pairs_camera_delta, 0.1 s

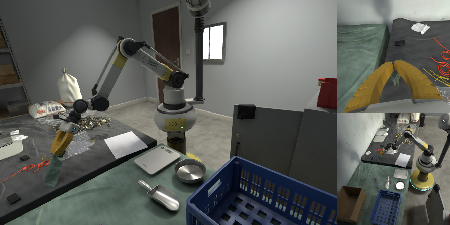R -554 202 798, -32 89 -31, -85 -13 50, 2. Camera 565, -6 -94 -34

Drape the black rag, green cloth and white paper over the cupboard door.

position x=+24 y=-41 z=-7 rotation rx=-0.7 ry=-3.7 rz=-1.4 grip=+3
